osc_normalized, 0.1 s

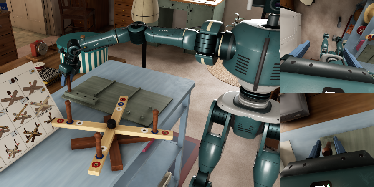R 199 -863 928, -1 -34 -94, -100 5 -1, 42. L 316 157 1264, 0 0 -100, 0 -100 0, 110. Base. Camera 1187 18 1604, -78 -37 -50, -44 90 2

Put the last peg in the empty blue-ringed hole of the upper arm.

[0.002, 0.000, -0.003, 0.000, 0.000, 0.000, 0.97, 0.000, 0.000, 0.000, 0.000, 0.000, 0.000, -1.00, 0.000, 0.000, 0.000]
